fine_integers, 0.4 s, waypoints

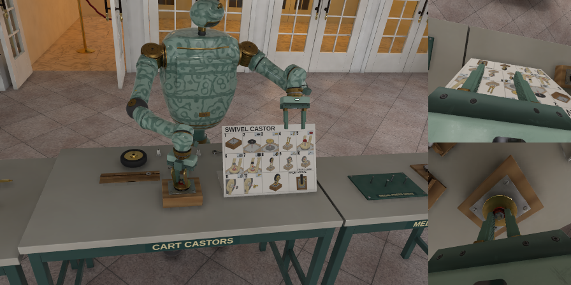R 549 -205 91, -2 -1 -100, 57 82 -2, 21. L 569 260 300, 49 -10 -87, -19 -98 0, 60. Base. Camera 1600 -437 902, -82 28 -50, 29 95 6
54853,-20507,9087,-9267,-29834,235,2128,56863,25956,30017,29717,-2822,7981,6023,0,0,0

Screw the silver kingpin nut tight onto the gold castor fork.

54906,-20374,8935,-8741,-30004,244,1128,56912,26009,30021,29703,-2937,7914,6023,27,-16,0
